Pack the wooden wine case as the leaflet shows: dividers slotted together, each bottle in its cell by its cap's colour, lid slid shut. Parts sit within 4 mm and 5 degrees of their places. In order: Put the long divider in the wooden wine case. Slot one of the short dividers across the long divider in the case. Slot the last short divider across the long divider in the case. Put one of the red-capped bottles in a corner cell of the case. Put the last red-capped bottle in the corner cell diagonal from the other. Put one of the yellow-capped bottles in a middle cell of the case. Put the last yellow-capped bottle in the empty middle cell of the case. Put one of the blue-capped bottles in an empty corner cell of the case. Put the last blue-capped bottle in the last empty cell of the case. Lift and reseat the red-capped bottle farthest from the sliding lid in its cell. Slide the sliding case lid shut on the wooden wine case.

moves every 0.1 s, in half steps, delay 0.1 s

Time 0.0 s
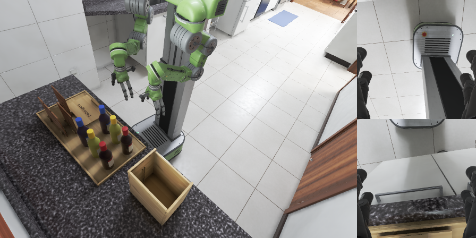C550 R445703460500600500567500425126t518426647i518574647m482574647r482426647e458663532 L493703432500600500433500574126t518574647i518426647m482426647r482574647e546668480

hold
R500494500 L500494500
R500480500e500482500 L500480500e500480500
R500464502e500466500 L502464502e500464500
R500452502e500454500 L500452502e500458500
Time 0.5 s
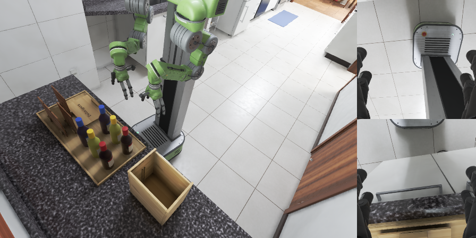C550 R445699460500600500567500425126t518426647i518574647m482574647r482426647e458659532 L493699432500600500433500574126t518574647i518426647m482426647r482574647e546663480

R502452502e500452500 L500452502e498456498
R502454500e500454500 L500454500e498454500
R500462500e500460500 L500462500e500458500
R500476500e500474500 L500476500e502472500
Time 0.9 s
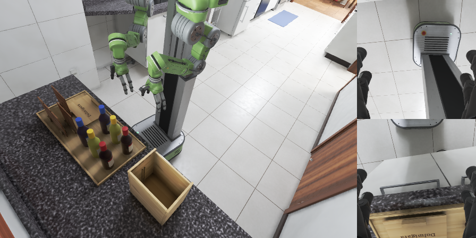C550 R445690460500600500567500425126t518426647i518574647m482574647r482426647e458651532 L493690432500600500433500575126t518574647i518426647m482426647r482574647e546656480

Re500488502
hold
hold
hold
R485492486500496500500t500503500i500498500m500498500r500502500
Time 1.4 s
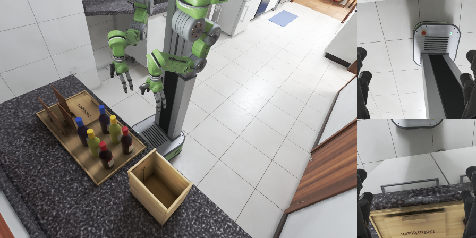C550 R445688460500600500567500425126t518426647i518574647m482574647r482426647e458647532 L493688432500600500433500574126t518574647i518426647m482426647r482574647e546653480

R471482467500494500500t500508500i500492500m500492500r500508500e491496457
R455472447500490500500t500512500i500488500m500488500r500512500e482490434
R443466434500486500500t500510500i500489500m500489500r500511500e476480423
R436460430500484500500t500507499i500490499m500490499r500510499e471470420
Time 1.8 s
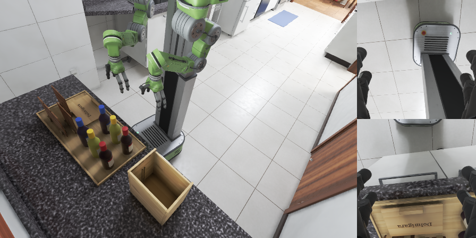C550 R438684452500600501571500430111t518437647i518563647m482563647r482437647e454645519 L493688432500600500433500574126t518574647i518426647m482426647r482574647e546653480

R431458433498482502500t500505500i500489500m500489500r500511500
R426456438498480502500t500505500i500489500m500489500r500511500
R422454447498480502500t500506500i500488500m500488500r500512500
R415450468498478502500t500508500i500489500m500489500r500511500
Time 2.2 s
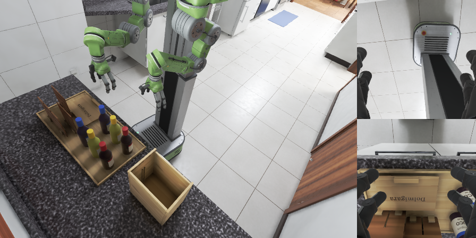C550 R423675437501600501580500440090t518444647i518550647m482550647r482450647e446636504 L493688432500600500433500574126t518574647i518426647m482426647r482574647e546653480

R410450488498474502500t500508500i500488500m500488500r500512500
R408452506500472502500t500509500i500488500m500488500r500512500
R406456518500472502500t500509500i500488500m500488500r500512500
R404462525498472502500t500509500i500488500m500488500r500512500
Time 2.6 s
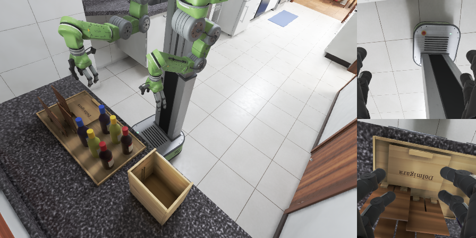C550 R403665435500600501590500456065t518455647i518536647m482536647r482464647e437626498 L493688432500600500433500574126t518574647i518426647m482426647r482574647e546653480

R405466532498472502500t500510500i500488500m500488500r500512500
R406472542500472502500t500512500i500487500m500487500r500513500
R411478550500472502500t500512500i500493500m500493500r500506500e457484507
R418484553500472502500t500512500i500494500m500494500r500506500e461490510
